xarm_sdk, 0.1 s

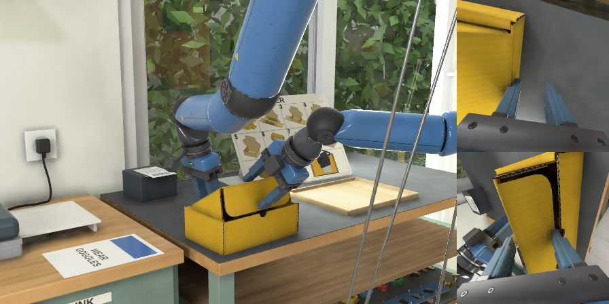R 432 2 977, 70 15 -69, -71 3 -71, 60. L 580 19 924, -1 -25 -97, 100 -4 0, 40. Base. Camera -389 766 1283, 76 -63 -19, -64 -77 -1
right.set_servo_cartesian([431.9, 2.4, 976.8, -134.4, 7.3, -84.8])
right.set_gripper_position(546)
left.set_servo_cartesian([580.2, 18.5, 924.2, 180.0, 14.8, 87.8])
left.set_gripper_position(360)
base.move(0.0, 0.0, 0.0)

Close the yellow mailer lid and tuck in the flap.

right.set_servo_cartesian([432.2, 3.1, 974.0, -134.2, 7.3, -84.7])
left.set_servo_cartesian([580.4, 18.5, 923.6, 180.0, 14.7, 87.8])
left.set_gripper_position(361)
base.move(-0.1, 0.0, 0.0)
